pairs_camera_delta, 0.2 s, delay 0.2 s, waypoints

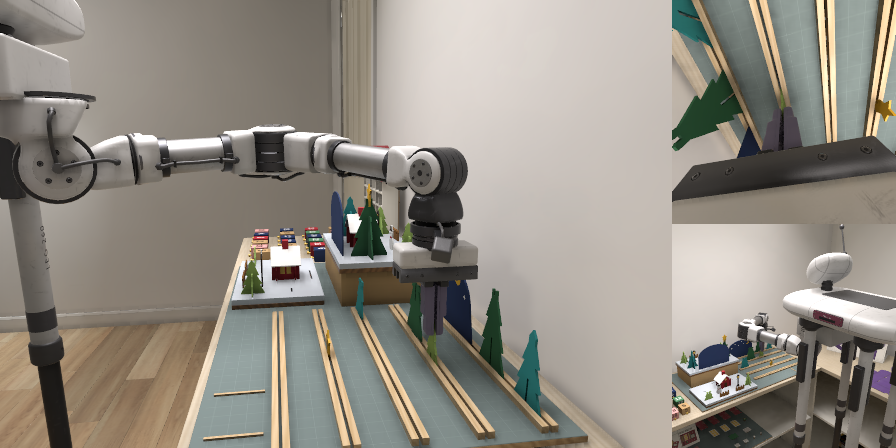R 142 148 677, 1 98 17, -99 4 -12, 3. Base. Camera 334, -1 -98 -17

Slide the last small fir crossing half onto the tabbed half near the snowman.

position x=-16 y=-54 z=+13 rotation rx=-0.1 ry=-0.2 rz=-0.3 grip=-3 | base forward=-1 left=+0 turn_left=+0.0
